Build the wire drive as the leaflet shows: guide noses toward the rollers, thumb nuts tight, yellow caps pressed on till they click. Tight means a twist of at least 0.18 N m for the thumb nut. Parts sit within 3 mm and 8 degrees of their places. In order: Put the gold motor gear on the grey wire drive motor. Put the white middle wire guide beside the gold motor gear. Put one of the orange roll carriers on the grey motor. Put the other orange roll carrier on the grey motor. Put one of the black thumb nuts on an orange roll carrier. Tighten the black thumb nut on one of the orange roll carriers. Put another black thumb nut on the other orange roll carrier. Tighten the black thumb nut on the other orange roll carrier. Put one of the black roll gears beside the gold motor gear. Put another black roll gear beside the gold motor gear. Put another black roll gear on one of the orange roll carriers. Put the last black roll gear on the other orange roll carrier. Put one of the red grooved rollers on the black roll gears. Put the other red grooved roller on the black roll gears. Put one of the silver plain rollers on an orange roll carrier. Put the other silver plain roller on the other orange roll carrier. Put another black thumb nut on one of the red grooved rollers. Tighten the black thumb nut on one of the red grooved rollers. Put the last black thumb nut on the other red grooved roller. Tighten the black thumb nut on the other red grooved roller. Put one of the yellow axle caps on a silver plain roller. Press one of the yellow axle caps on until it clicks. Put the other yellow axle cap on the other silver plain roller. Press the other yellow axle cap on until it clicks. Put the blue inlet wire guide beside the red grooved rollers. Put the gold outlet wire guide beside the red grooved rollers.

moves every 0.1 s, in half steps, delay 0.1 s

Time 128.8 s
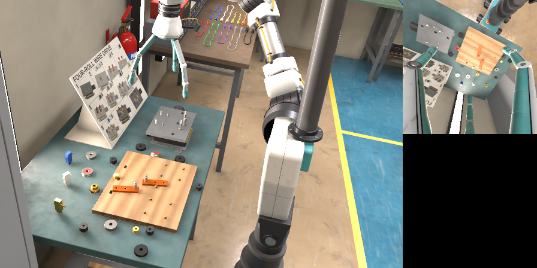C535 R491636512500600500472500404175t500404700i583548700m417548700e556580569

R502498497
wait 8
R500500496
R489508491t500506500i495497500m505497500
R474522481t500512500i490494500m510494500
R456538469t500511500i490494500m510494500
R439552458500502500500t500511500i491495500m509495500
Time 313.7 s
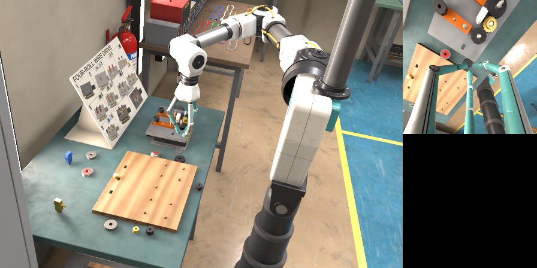C535 R510701538500600500599500485013t500487699i512507699m489506699e572609598

R502570475500520500500t500503499i497498499m503498499
R503554485500514500500t500498501i503501502m495503502
R501532491
hold
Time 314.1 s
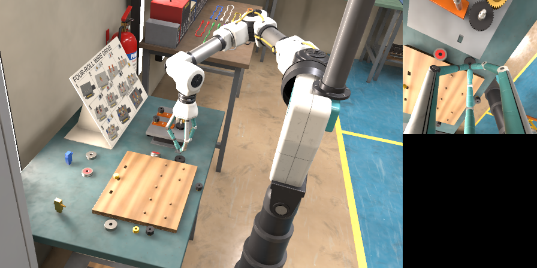C535 R510714532500600500596500473006t500490698i509505698m493504698e565614596

hold
R501498498
hold
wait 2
R502510497
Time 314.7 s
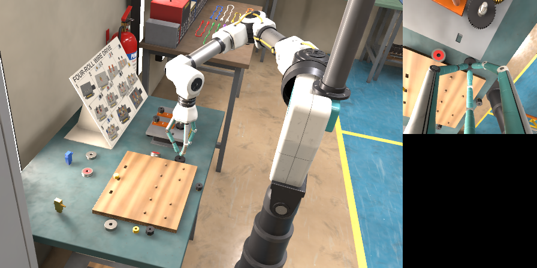C535 R510716532500600500596500472011t500488699i511506699m490506699e565615596

R503520499
R503530499
R501530498
R502526497
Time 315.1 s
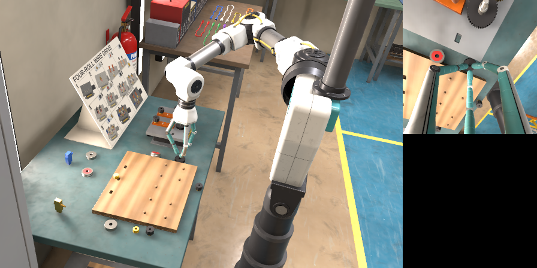C535 R510719532500600500596500472011t500488699i511506699m490506699e564616595

R502522497
R502514497
hold
Rt500499501i500501501
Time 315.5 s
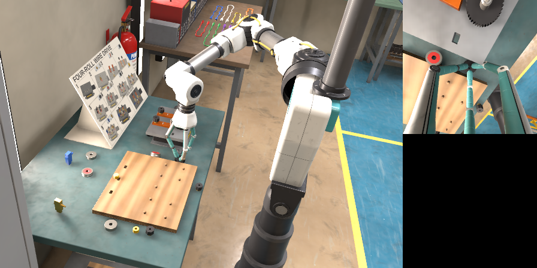C535 R510722532500600500596500472011t500488699i511506699m490506699e564618595

hold
Rm499500501
Rm499500501
R507506500t500498501i500501501
R516506505
R525506509m498500501
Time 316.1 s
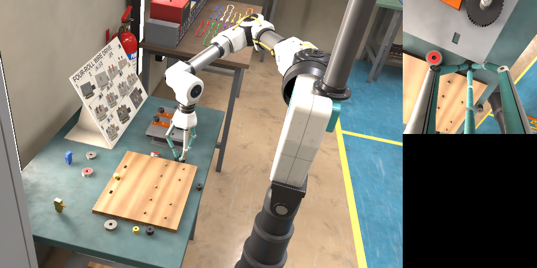C535 R510722532500600500596500472011t500488699i511506699m490506699e564618595

R532508513m499501501e532498509
R530508512m499502501e531494511
R523508508
R514500504m500503501
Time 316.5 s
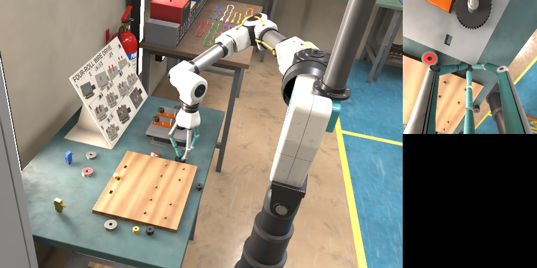C535 R513722534499600500596501472012t500487700i510506700m489504699e568617596

R509486501
R504476500m499503501
R503466499m500501500
R502470497t500501499m500499499
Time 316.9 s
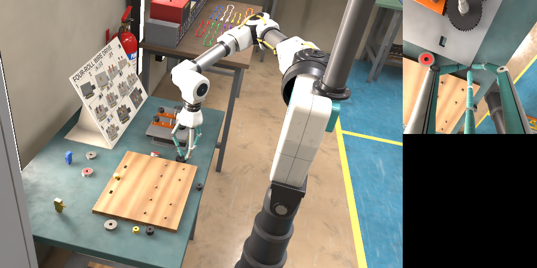C535 R515721535500600500596500471013t500487700i511507700m489507700e570616597

R502480497
hold
hold
hold
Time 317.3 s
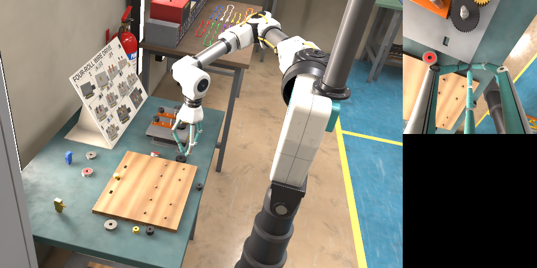C535 R515717535500600500596500472012t500488699i511507700m489506699e570615597

R496484495500488500500t500497500i503501499m498502500
R492472495500476500500t500491500i508504499m493504500
R488460492502466501500t500487500i512506500m488507500
R488456492502462501500t500487500i512507500m488507500
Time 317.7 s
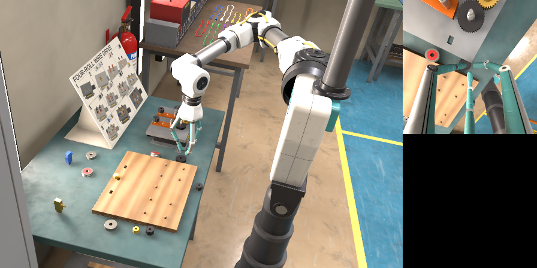C535 R514715535500600500598500479025t500481699i516509699m484509699e570615597

R490460493500462500500
R489474495500466500500
R493508496500476500500
R498540496
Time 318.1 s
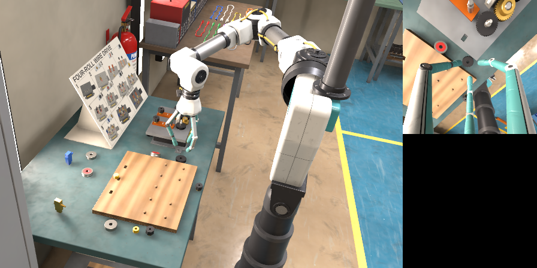C535 R512710534500600500600500499047t500470699i526515699m474515699e569612597

R500554496e491518496
R499550497e492514497
R501532498
hold
